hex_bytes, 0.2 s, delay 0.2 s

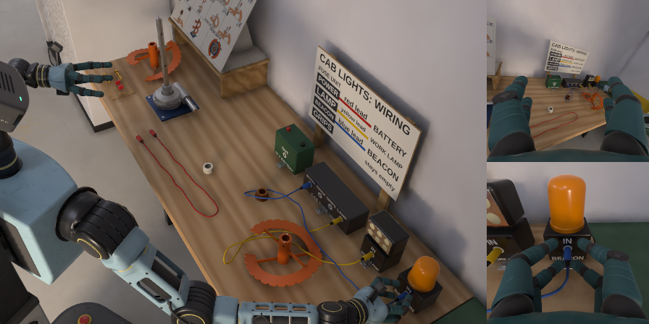R 390 1119 638, 83 31 46, 48 0 -87, 26, tips 19 -21 131, 19 21 131, -19 13 129, -19 -13 129. L -360 819 1099, 100 7 3, 5 -31 -95, 112, tips 19 66 131, 19 -66 131, -19 -66 131, -19 66 131. Base. Camera 1180, 1 72 70, 100 -1 0

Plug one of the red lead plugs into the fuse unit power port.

8487D97A3800800800BF48008008008008008008007E67F980082A7F97FF7FD804800800800000800800800800800800800800800800800800800800800
